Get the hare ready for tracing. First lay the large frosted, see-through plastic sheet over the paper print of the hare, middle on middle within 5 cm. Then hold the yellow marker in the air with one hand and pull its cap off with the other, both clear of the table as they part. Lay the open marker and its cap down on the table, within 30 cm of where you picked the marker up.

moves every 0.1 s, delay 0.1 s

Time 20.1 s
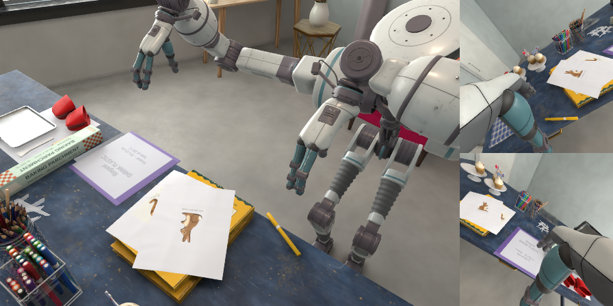C540 R443626499500600500438500422119t521486652i530630654m506630655e501649589 L548628390499600500561500579119t522514652i530370654m506370654e655590341

hold
Li499500500m500502500
R500500500 Li497500500m500524498
Li494500500m500553482
L500500500i493500499m502567454
Lm503549448
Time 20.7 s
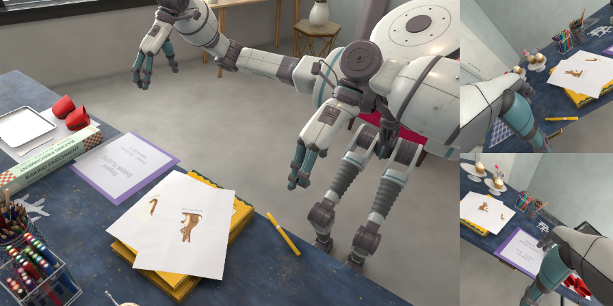C540 R443626499500600500438500422119t521486652i530630654m506630655e501649589 L548628390500600500561500579103t522514652i525371653m506410645e655590341

Lm502522463
hold
Lm500502492
Li499501500m500500494
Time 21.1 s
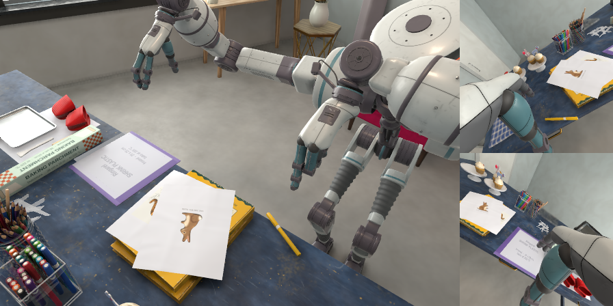C540 R443626499500600500438500422119t521486652i530630654m506630655e501649589 L548628390499600500561500579083t522514652i522374654m508446599e655590341

R497503497t500503501i500497501m500496500 Lt500497501i500504501
R493508492501500499500t500507501i500493501m500493500 Lt500493501i500507500
R485516483503500497500t500510501i500490501m500490500 Lt500490501i500507499
R476524474505501496500t500511500i500490500m500489500 Lt500489501i500507499
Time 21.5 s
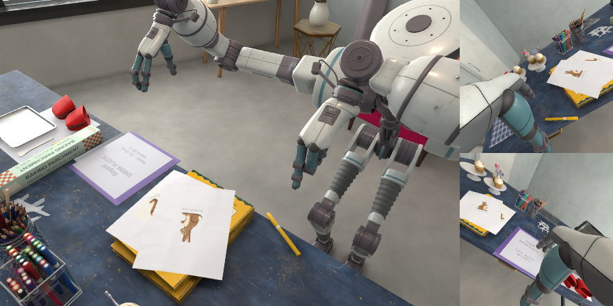C540 R442628497501600501438501422113t521491653i530624655m506625654e501648589 L548628390499600500561500579074t522509653i522382656m508445593e655590341

R470531467506501496500t500510500i500490500m500489500 Lt500490500i500507499
R468534464507501496500t500511500i500490500m500489500 Lt500490500i500509500
R467535463507501495500t500511500i500489500m500489500 Lt500489500i500511496
R466534462506501495500t500511500i500490500m500489500 Lt500490499i501511490
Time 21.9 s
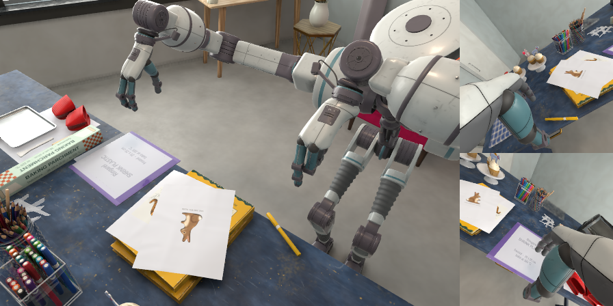C540 R430640484508599510438513423086t521505653i530611655m506611654e497637584 L548628390500600500561500579056t522496653i522393654m508445593e655590341

R466535462506501496500t500507500i500498500m500498500 Lt500490493i502510485
R466535463506501497500t501524498i500487499m500493499 Lt501490487i502509485
R467534464505501497500t499500500i500498500m500498500e483469458 Lt502490483i502509490
R468533465504500497500t500501500i500498500e483475454 Lt502493487i502509496
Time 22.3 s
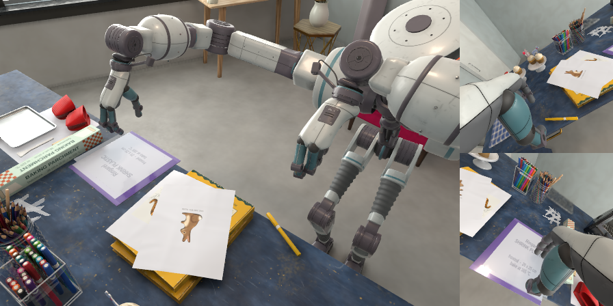C540 R417654469516597519438525425058t522522653i530599655m506603654e490621570 L548628390499600500561500579034t523482644i524408637m508445593e655590341

R473529469503500498500t500491500m500500501e485482457 Lt501493492i501503499
R479521476502500499500t500496500e489489466 Lt500492497i500503500
R487512486501501500500m500499500 Lt500497501i500501500
Lt500496501i501509497m500500498
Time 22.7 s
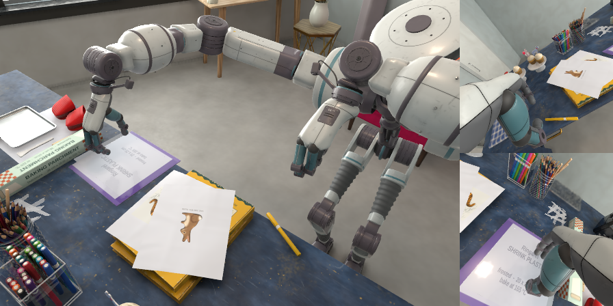C540 R407665458520595524440531427065t521515653i530601655m506602655e484612553 L548628390500600500561500579022t524472634i525414635m508445593e655590341

R499501500500500501500 Lt500504499i500502500m501500500
Lt500501498
Lt500497499m500500501
R500500499
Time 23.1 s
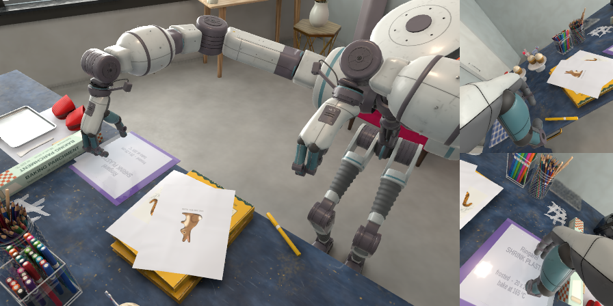C540 R407665458520595524439531427066t521515653i530601655m506601655e483612551 L548628390499600500561500579021t524473633i526417635m509445593e655590341

Lt500495500
R501505500 Lt501491497i502509497m500500498
R502515500 Lt500499500i500500501m500501500
R502526500500499500500 Lt500501500i500498500m500500501
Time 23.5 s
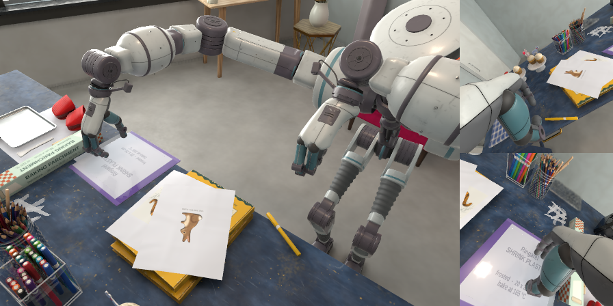C540 R407666457519595524439531427066t521515653i530601655m506601655e483612551 L548628390499600500561500579011t525465632i526421634m508445592e655590341

R502531500 Li499495501m500500501
R501528500
R501520500
R500511500
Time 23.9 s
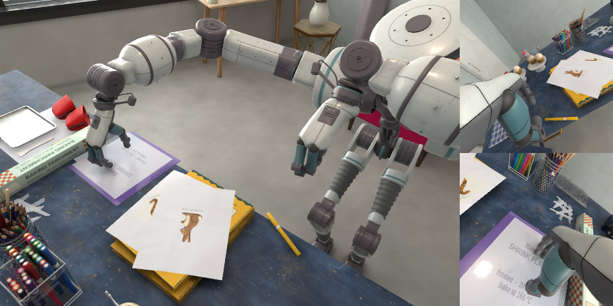C540 R407678457519595524440531426066t521515653i530601655m506601655e483615552 L548628390500600500561500579016t524467633i526416635m508446593e655590341

R501505500
Ri500502500
R500505501
R499505501i500503500
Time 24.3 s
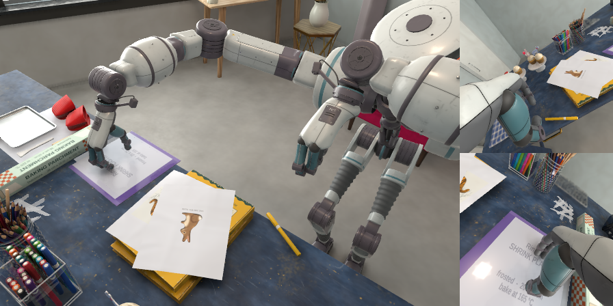C540 R408679457519595523440530426065t521515653i530599654m506601655e483616552 L548628390499600500561500579016t524467633i526416635m508446593e655590341

Ri500504500
Ri501505500
R500504502
R501504503i501506501
R504503505
R507504510i500505501
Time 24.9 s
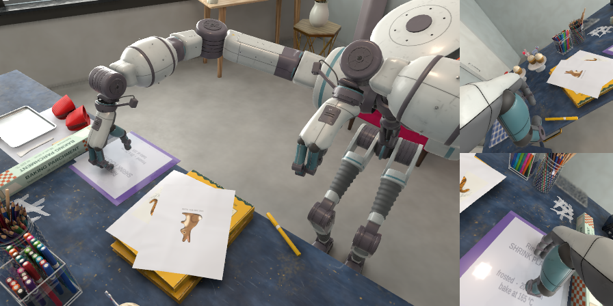C540 R408679457519596523440530426066t521515653i530600654m506601655e483616553 L548628390499600500561500579016t524467633i526416635m508446593e655590341

R510504514
R512505517
R514505519
R515506520i500501500
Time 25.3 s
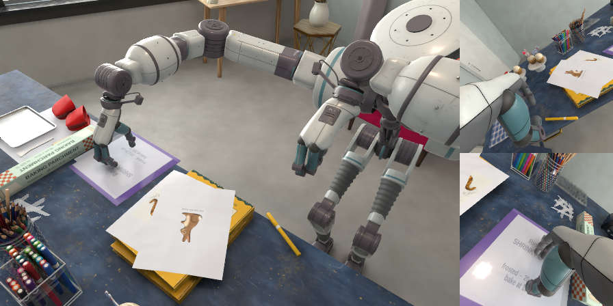C540 R411678462518596523439529426067t521514653i530603655m506601655e485618559 L548628390499600500561500579016t524467633i526416635m508446593e655590341

R516506521
R516506522502500498500i500499500
R515506521
R511506517
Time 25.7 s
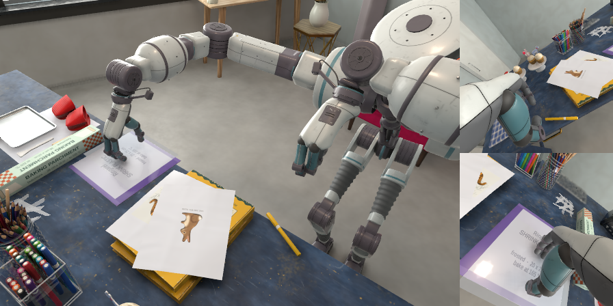C540 R418678469518596522439529426068t521514653i530603655m506601655e488624569 L548628390499600500561500579016t524467633i526416635m508446593e655590341

R508505511i499499500
R504505506
hold
R500505502
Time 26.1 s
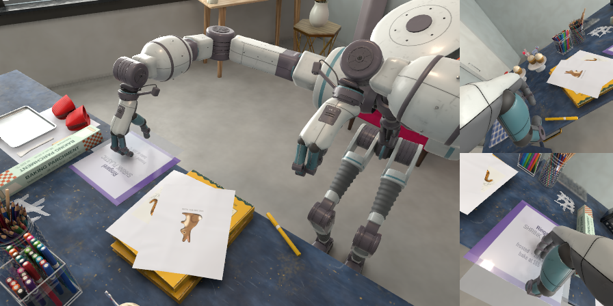C540 R421678474518596522439529426066t521514653i529601655m506601655e490628574 L548628390499600500561500579016t524467633i526416635m508446593e655590341

hold
hold
R500504502i501500500
R502500504499500501500t500504500m500496500
R504495506496500504500t500508500m500493500
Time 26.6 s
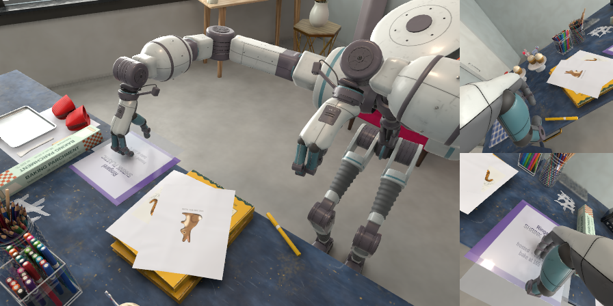C540 R421678474519596523440529426066t521514653i529600654m506601655e490628573 L548628390499600500561500579016t524467633i526416635m508446593e655590341

R508492511491500508500t500510500m500490500
R512490515487500510500t500511500m500489500
R515495518485500512500t500510500m500489500
R515498519484500513500t500509500m500489500e535556538
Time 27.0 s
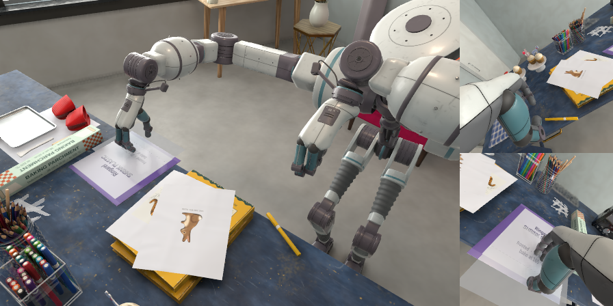C540 R423676477509599512437515424051t521524653i530600654m506591655e496639583 L548628390500600500561500579016t524467633i526416635m508446593e655590341

R514501519484500513500t500509500m500495500e538557534
R514501520484499512500t500499500i500499500e541557530
R515501518483499512500t501509497i499490499m500496498e543559524
R515501519483500513500t500499500i500499500m500498500e546558520
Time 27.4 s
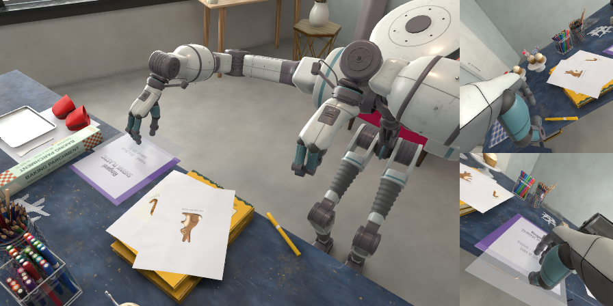C540 R428675484491599490437486423037t521533653i530600654m506582655e511662597 L548628390500600500561500579016t524467633i526416635m508446593e655590341

R515503519483500513500t500502500i500497500m500498500e548556516
R515503519484500513500i500497501
R514504518484500513500t500502500i500492500
R513507516483500513500i500490500
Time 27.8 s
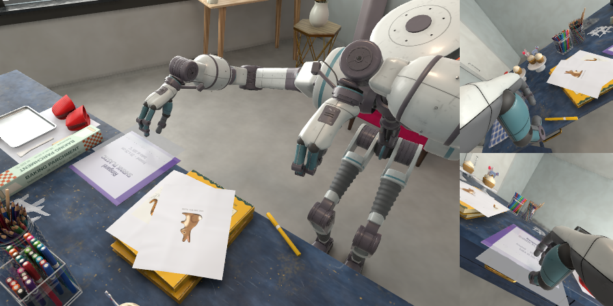C540 R434675491473591468443458430032t522535653i530595654m506580654e530685604 L548628390500600500561500579016t524467633i526416635m508446593e655590341

R511513514483500513500t500502500i500489500
R509520512483499512500t500503500i500496500m500498500
R508523510484499512500t502523493i500487496m500492497
R506523508485500511500t500498500i500498500m500500501
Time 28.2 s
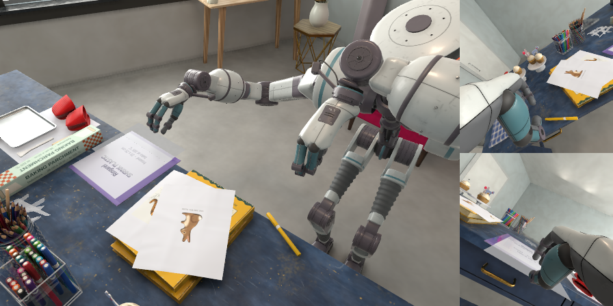C540 R438678496458575449453434442024t522537653i530583655m506579654e550706602 L548628390499600500561500579016t524467633i526416635m508446593e655590341

R505518505489500509500t500496501m500502501
R503512503493500505500t500505499i500495499m500499499
R501505501497500502500t499495501i500499500m500502500
Rt499495501
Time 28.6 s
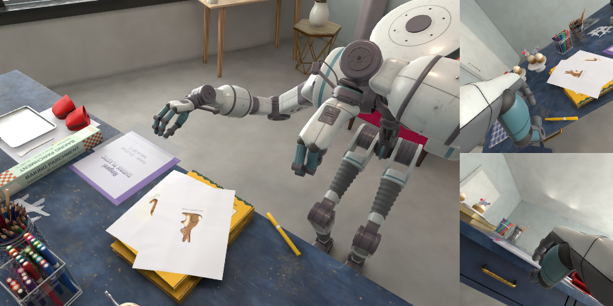C540 R440685498449560438462420454016t522542652i530579654m506577654e563721595 L548628390499600500561500579016t524467633i526416635m508446593e655590341

hold
Ri500501501
hold
R498502498499500501500t500503500i500498500m500497500
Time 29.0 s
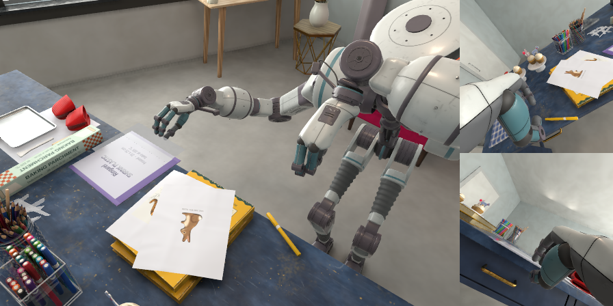C540 R440685498449559438462419454022t521537653i530579654m506579654e564721595 L548628390499600500561500579016t524467633i526416635m508446593e655590341

R495503493497500503500t501501500i500499500m500499500
R492505488495500504500t501505499i500497499m500499499
R490506485494499505500t500501500i500498500m500498500
R491506487495499504500t500502500m500499500
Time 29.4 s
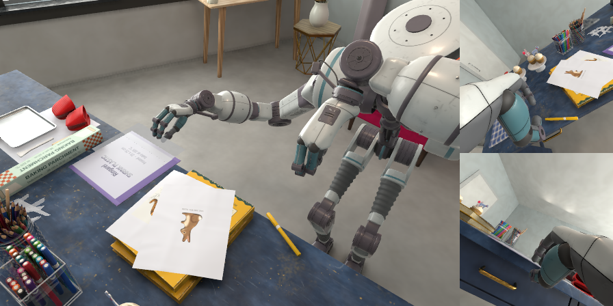C540 R437686495447554435466416458017t522540652i530577654m506578654e563725591 L548628390499600500561500579016t524467633i526416635m508446593e655590341

R495503493497500502500t500504499i500497499m500498500
R499500498t500500501i500499500m500501500
Rt500501500i500499500m500499500
Rt500502500i500498500m500498500
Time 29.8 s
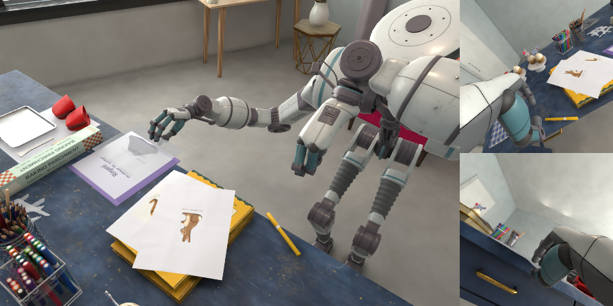C540 R436687493445550433468413461014t522542653i530575654m506577654e562729585 L548628390499600500561500579016t524467633i526416635m508446593e655590341

Rt501505498i500496499m500497499
Rt500504499i500497499
hold
hold
